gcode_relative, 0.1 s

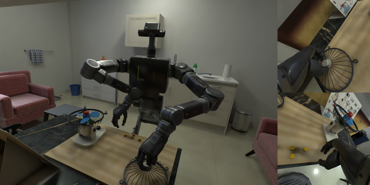R 326 -92 810, 0 0 -100, 82 -57 0, 26, tips 15 26 124, 23 67 125, 6 67 125, -10 40 66, -22 39 60. L 607 153 830, 0 -1 -100, -84 54 -1, 24, tips 15 -28 124, 23 -67 125, 6 -67 125, -10 -40 61, -21 -40 55. Base. Camera 1086 239 1267, -92 -27 -28, -30 95 6

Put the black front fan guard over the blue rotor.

T1 G91 G1 X0.0 Y0.0 Z0.0 A0.0 B0.0 C0.0 S26.0
T2 G91 G1 X-1.5 Y-4.7 Z14.3 A0.0 B0.0 C0.0 S9.1
